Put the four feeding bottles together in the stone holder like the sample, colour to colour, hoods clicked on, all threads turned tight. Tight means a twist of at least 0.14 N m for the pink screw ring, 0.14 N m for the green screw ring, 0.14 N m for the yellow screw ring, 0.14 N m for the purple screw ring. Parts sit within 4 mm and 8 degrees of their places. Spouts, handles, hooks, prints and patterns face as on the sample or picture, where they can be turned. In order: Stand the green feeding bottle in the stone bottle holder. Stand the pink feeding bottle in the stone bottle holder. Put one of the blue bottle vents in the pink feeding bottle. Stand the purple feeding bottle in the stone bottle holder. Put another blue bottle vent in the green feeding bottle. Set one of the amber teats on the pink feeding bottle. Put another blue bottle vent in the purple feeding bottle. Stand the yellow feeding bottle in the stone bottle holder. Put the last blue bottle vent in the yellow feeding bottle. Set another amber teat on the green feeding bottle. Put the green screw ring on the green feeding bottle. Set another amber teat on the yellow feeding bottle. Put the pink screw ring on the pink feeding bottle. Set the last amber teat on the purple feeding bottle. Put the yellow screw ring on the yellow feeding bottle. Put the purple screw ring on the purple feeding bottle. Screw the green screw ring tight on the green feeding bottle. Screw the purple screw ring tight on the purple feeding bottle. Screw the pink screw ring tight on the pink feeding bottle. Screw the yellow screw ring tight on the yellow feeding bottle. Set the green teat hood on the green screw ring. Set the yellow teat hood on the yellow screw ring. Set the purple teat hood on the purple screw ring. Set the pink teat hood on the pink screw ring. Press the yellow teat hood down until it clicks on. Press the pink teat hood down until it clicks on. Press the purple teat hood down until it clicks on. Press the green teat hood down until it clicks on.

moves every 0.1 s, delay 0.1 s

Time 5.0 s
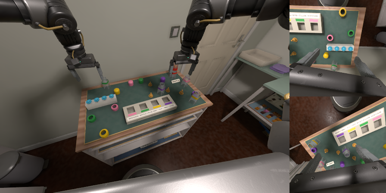C548 R550584366500600500401500484110e591501321 L426584354500600500401500484110e401502298

hold
B500500498
B500500492
B501500483
B501500473
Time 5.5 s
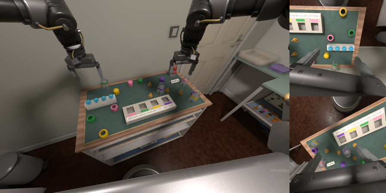C548 R550583366500600500401500484110e592501321 L426584354500600500401500484110e402502298

R502500500 B502500465
L503500501 B502500457
R502500499 B503500450
B503500442
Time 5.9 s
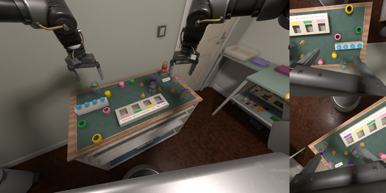C548 R550584366500600500401500484110e592501321 L426584354500600500401500484110e402502298

L501499500 B503500437
R501500500 B503500431
B503500426
B504500421
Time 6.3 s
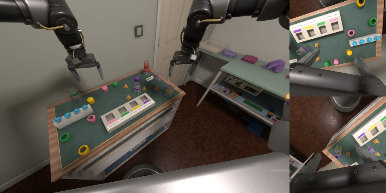C548 R550584366500600500401500484110e592501321 L427584354500600500401500484110e402502298

B504500419
R501499499 L501500500 B504500415
B504500413
R501499499 B504500412
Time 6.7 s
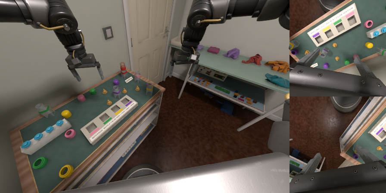C548 R550583366500600500401500484110e592501321 L427584355500600500401500484110e402502298

B504500413
L500499499 B504500415
B504500416
B504500420
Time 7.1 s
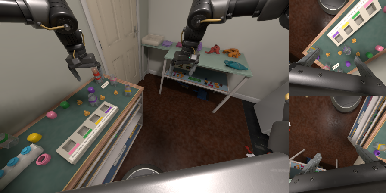C548 R550584366500600500401500484110e592501321 L427584354500600500401500484110e402502298

B504500423
B504500429
B503500433
L499500499 B503500440
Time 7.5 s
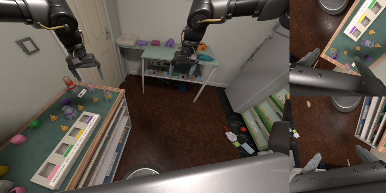C548 R550584366500600500401500484110e592501321 L427584354500600500401500484110e402502298

B503500447
R498499499 B503500454
R498500500 B502500462
B501500470
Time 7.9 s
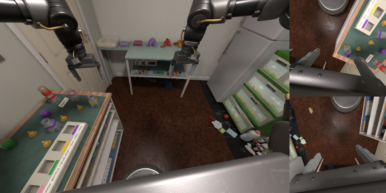C548 R550584366500600500401500484110e592501321 L426584354500600500401500484110e401502298

R499500500 L498500499 B501500479
B501500488
R498499500 B503500496
L498500500 B512500500
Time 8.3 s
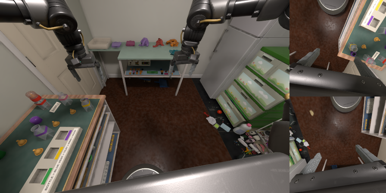C548 R550583366500600500401500484110e591501321 L426583354500600500401500484110e401502298

B527500501
B541500500
B552500499
B557500499
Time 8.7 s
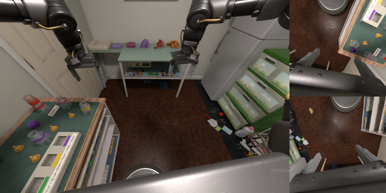C548 R550583367500600500401500484110e591501322 L426583354500600500401500484110e401502298

B556500499
L500499498 B550500499
B539500499
B524500499
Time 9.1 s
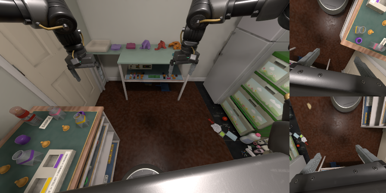C548 R550584366500600499401500484110e592501320 L426584354500600499401500484110e401502297

B508500501
B501500506
B499500514
B500500523
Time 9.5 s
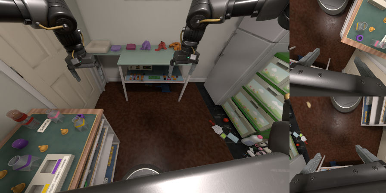C548 R550583367500600500401500484110e591501322 L426583354500600500401500484110e401502298

R497501502 L497502502 B501500530
B502500538
R498501501 B502500544
B502500551
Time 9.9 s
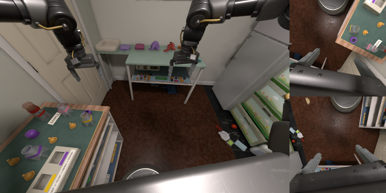C548 R549584366500600500401500484110e591501321 L426584354500600499401500484110e401502297

R499498498 L499499497 B502500556
B503500563
B503500568
B503500573
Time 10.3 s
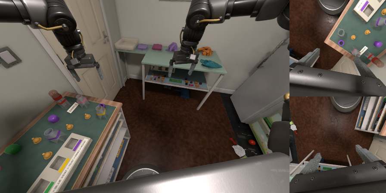C548 R549583366500600500401500484110e591501321 L426584354500600500401500484110e400502297

R499500500 B503500576
R499499499 L499499498 B503500579
B503500584
B503500586
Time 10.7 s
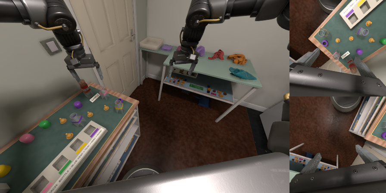C548 R549583367500600500401500484110e590501321 L425584354500600500401500484110e400502297

B504500587
R499500500 B504500587
B504500587
B503500588
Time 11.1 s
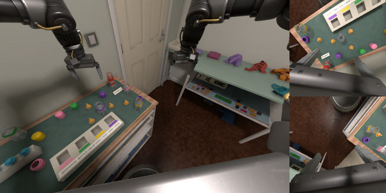C548 R549584367500600500401500484110e590501321 L425584354500600500401500484110e400502297

B503500585
B503500585
B504500582
B503500577
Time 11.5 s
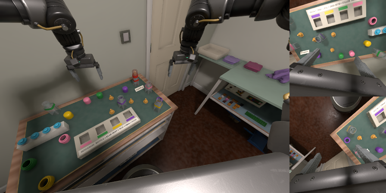C548 R549583367500600500401500484110e591501322 L426584354500600500401500484110e401502297

B503500574
R501500499 B503500569
B503500564
B502500557
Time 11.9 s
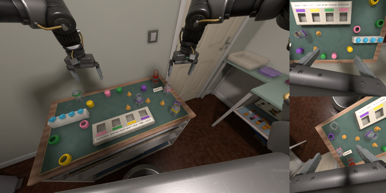C548 R549584367500600500401500484110e591501321 L425584354500600500401500484110e401502297

L501500500 B502500550
R502500499 L502499500 B502500545
B502500538
B501500530
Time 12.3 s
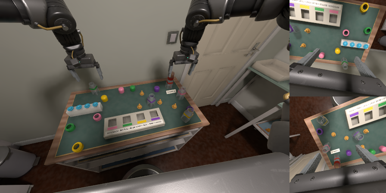C548 R549584366500600500401500484110e591501321 L426584354500600500401500484110e401502297

R501499500 L501500500 B501500522
B501500515
R502500499 L502500500 B501500507
hold
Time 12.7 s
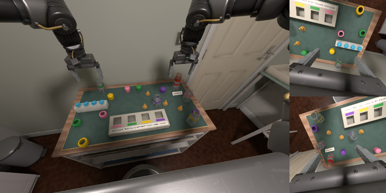C548 R550583366500600500401500484110e591501321 L426584354500600500401500484110e401502298

hold
hold
hold
hold
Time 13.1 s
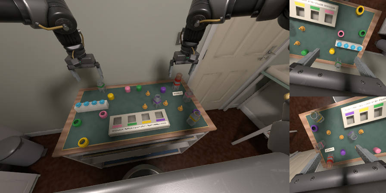C548 R550584366500600500401500484110e591501321 L426584354500600500401500484110e401502298

R504504501500500500462 L499502502499505500462
R510510504500499500500 L498505506499513500500
R519521507500498500500 L495510512497525500500
R527531511500497500500 L492515517496536501500
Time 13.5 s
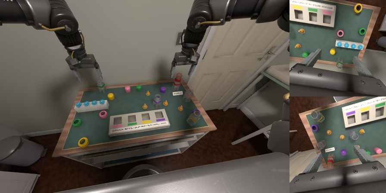C548 R553587368500600500401500483085e594504322 L425585356500600498400500500086e403503300

R535540514500496500500 L490520522494546502500
R540545516500495500500e523533508 L489522525494551502500e535520522
R542546516500494500500 L487522526495554503500e535525523
R543547516500495500500e521538507 L486522526496555504500e532528521
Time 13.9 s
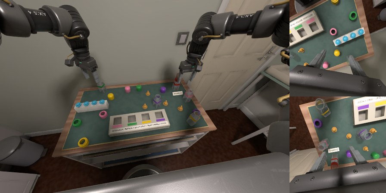C548 R567604373500600499403500477072e601515325 L420593365495600492420501560072e416510308

R540544515501495500500e518537506 L486522526497555506500e529530519
R537541514501496500500e517537505 L486522527498555506500e524530517
R531534512501496500500e512532504 L486522528498555507500e515526511
R525528510500497500500 L486522529499555507500e507522508
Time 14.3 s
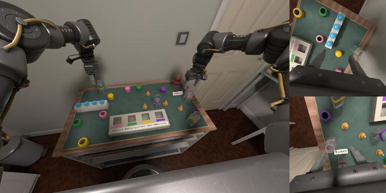C548 R581619379500600500404500471072e607529327 L415602375483598496480500598072e425521314

R516519506 L486522529501556507500e494521506
R510511503501499499500 L487522530502555506500e484522504
R504504501501499499500 L487522530504555506500e474520502
L489522530505554506500e469520500
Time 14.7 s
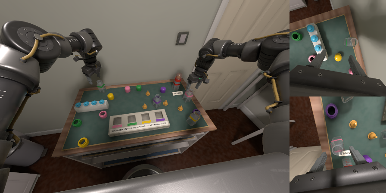C548 R586625381500600500405500469072e608533328 L410610386478597513550501586072e422530316

L490522531506555505500e462523497
L491521530506554504500e463525496
L491520529506553502500e469525496
L493519527507550501500e476524496
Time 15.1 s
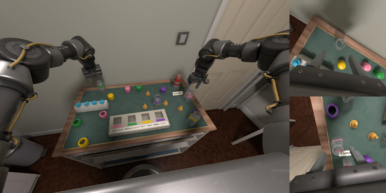C548 R586625381500600500405500469072e608533328 L407619398489594532595501532072e409539315

L495516523506543500500e486522499
L497512518505535500500e496521501
L498508512504525500500e501518501
L499506507503516500500
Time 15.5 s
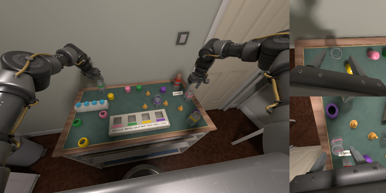C548 R586625381500600500405500469072e608533328 L405624405506592539599500484072e407547315

L500502504
hold
hold
L500499500500500500500
hold
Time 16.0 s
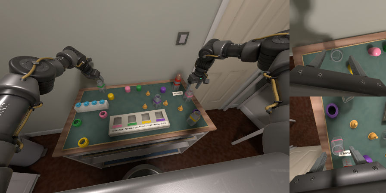C548 R586625381500600500405500469072e608533328 L405625406509591540597501478072e408549315

hold
L500505500
L500512500
L500521500
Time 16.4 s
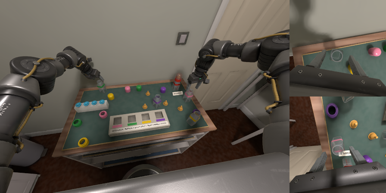C548 R586625381500600500405500469072e608533328 L405627406509591540597501477072e408551316

L500526500
L500527500
L499523500
L500516500
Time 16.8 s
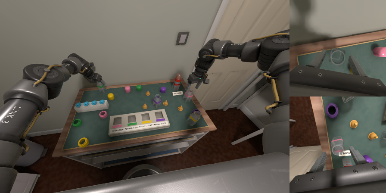C548 R586625381500600500405500469072e608533328 L405637406509591540597500477072e411558316

L500510500500500500500
hold
hold
hold
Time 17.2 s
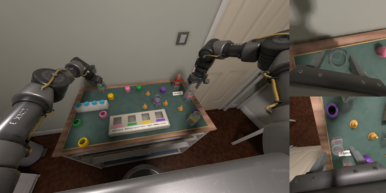C548 R586625381500600500405500469072e608533328 L405639406509591540597500477072e412561316

hold
hold
L499500499
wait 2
L500499500
hold
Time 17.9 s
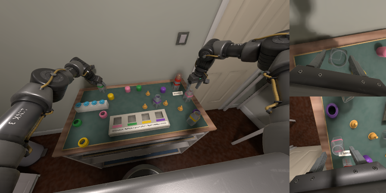C548 R586625381500600500405500469072e608533328 L405639406509591540597500477072e412561316

hold
L500500500500500500473
hold
hold
hold
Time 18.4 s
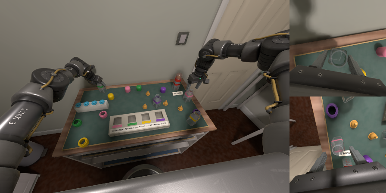C548 R586625381500600500405500469072e608533328 L405639406509591540597500477050e412561316

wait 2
L500499499500500500495
L501493499500501500500
L503486497500502499500
L509475490500504499500
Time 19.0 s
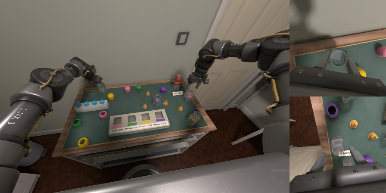C548 R586625381500600500405500469072e608533328 L405638406509591540597500477050e410558316

L518468480500508500500
L529465469500513500500
L539469460499518500500
L544481454499520499500
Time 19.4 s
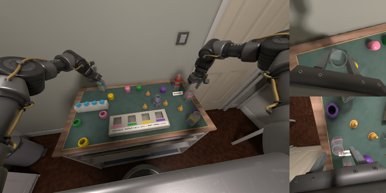C548 R586625381500600500405500469072e608533328 L413626398514591539594500465050e395543310

L548491451499522500500
L549499450499522500500
L548500451499522499500
L548501450499522499500
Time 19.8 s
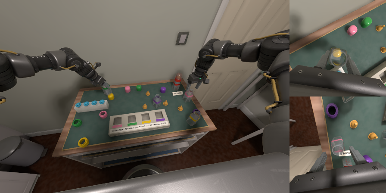C548 R586625381500600500405500469072e608533328 L431623380523591533580501441050e387536304

L548502449499522499500
L549503448500523500500e503492500
L548502450500522500500
L548502450499522500500
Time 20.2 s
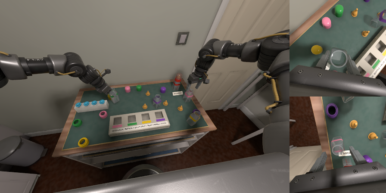C548 R586625381500600500405500469072e608533328 L450623361532591525560501420050e387533304

L547503449499522500500
L544503451499521500500
L542504454499520499500
L536505462499517499500
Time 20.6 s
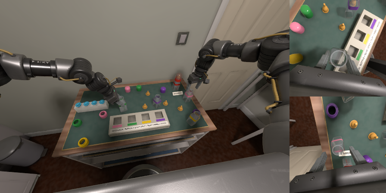C548 R586625381500600500405500469072e608533328 L468624342538591514535501406050e392533307

L528506469500513500500
L519505479500509500500e513499506
L512503487500506500500
L505501494
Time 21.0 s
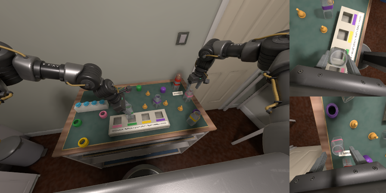C548 R586625381500600500405500469072e608533328 L478626332540591508519500402050e398533309

hold
hold
L500500500
hold
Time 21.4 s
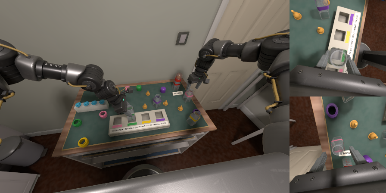C548 R586625381500600500405500469072e608533328 L479626331540591507517500401050e398533310

R500500500
hold
L500500500
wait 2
R500505501 L501507500
R500512501e500512503 L501514500
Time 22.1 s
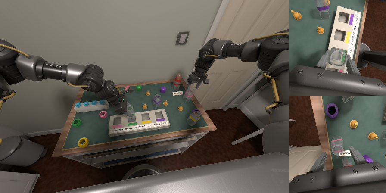C548 R586625381500600500405500469072e608533328 L479626331540591507517500402050e398534310

R499521501e502520503 L500521500
R500526501 L500522501
R500526500 L500519500
R500522500 L500512500
